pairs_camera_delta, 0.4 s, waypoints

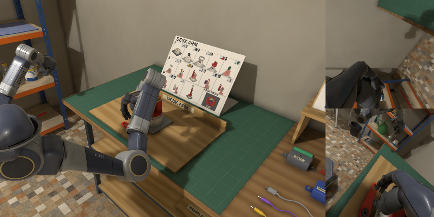R -132 40 1010, -3 84 54, -75 -37 54, 21, tips 15 29 124, 24 65 125, 6 65 125, -10 40 66, -22 39 60. L -623 -189 1307, -48 46 75, -61 44 -66, 0, tips 21 -44 81, 18 -47 124, 6 -44 75, -10 -40 66, -22 -39 60. Base. Camera 657, 3 -84 -55

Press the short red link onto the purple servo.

R: position x=+0 y=+0 z=+0 grip=+1 thumb thumb_x=+0 thumb_y=+0 thumb_z=+0 middle middle_x=+0 middle_y=+0 middle_z=+0 ring ring_x=+0 ring_y=+0 ring_z=+0 little little_x=+0 little_y=+0 little_z=+0 | L: position x=+33 y=+37 z=-53 rotation rx=-11.4 ry=+15.7 rz=-19.1 thumb thumb_x=+0 thumb_y=+0 thumb_z=+0 index index_x=+0 index_y=-1 index_z=+1 middle middle_x=+0 middle_y=+0 middle_z=-1 ring ring_x=+0 ring_y=+0 ring_z=+0 little little_x=+0 little_y=+0 little_z=+0 | base forward=+0 left=+0 turn_left=+0.0
